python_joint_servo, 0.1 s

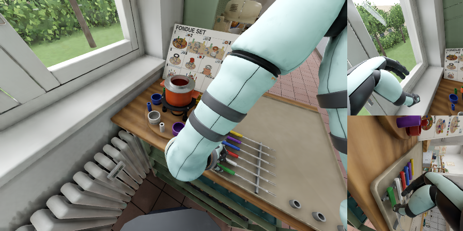R joints 144 27 -124 137 139 -98 166, 302 -187 44, -38 -51 -77, 80 -60 0, 12, tips 13 22 105, 13 56 105, 5 37 62. L joints 134 90 -46 109 141 -124 127, 396 226 486, 36 -42 -83, -92 -33 -23, 45, tips 12 -10 104, 20 -67 105, 6 -68 105. Torso joints 164. Base. Head -6 36. Camera 199 -8 423, 64 -9 -76, -11 -99 3
right.servo_j([2.516, 0.480, -2.165, 2.398, 2.429, -1.716, 2.889])
right.gripper.move(0.012)
right.move_thumb(0.013, 0.022, 0.105)
right.move_index(0.013, 0.056, 0.105)
right.move_middle(0.005, 0.037, 0.062)
left.servo_j([2.339, 1.564, -0.796, 1.905, 2.463, -2.171, 2.211])
left.gripper.move(0.045)
left.move_thumb(0.012, -0.010, 0.104)
left.move_index(0.020, -0.067, 0.105)
left.move_middle(0.006, -0.068, 0.105)
torso.move(0.164)
base.move(0.000, 0.000, 0.000)
head.move(-0.111, 0.634)

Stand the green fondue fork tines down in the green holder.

right.servo_j([2.509, 0.473, -2.172, 2.396, 2.412, -1.700, 2.881])
right.gripper.move(0.013)
right.move_thumb(0.013, 0.021, 0.105)
right.move_index(0.013, 0.057, 0.105)
right.move_middle(0.005, 0.036, 0.063)
left.servo_j([2.333, 1.566, -0.795, 1.908, 2.460, -2.166, 2.208])
